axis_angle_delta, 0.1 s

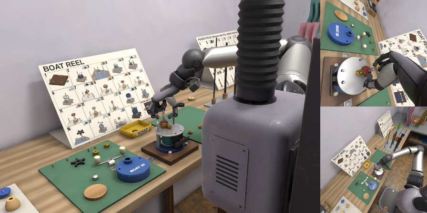R 409 -129 96, 0 0 -100, 74 68 0, 15, tips 13 20 91, 15 57 92, 6 37 54, -9 35 48. Base. Camera -158 409 429, 69 -64 -35, -69 -72 -5

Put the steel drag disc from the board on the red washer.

position: 0.0 0.0 2.2; rotation: -0.37 0.87 0.32 0.1; gripper: 1.5; thumb: 0.0 0.0 0.0; index: 0.0 0.1 0.0; middle: 0.0 -0.1 0.5; ring: 0.0 -0.1 0.5
base: 0.0 0.0 0.0
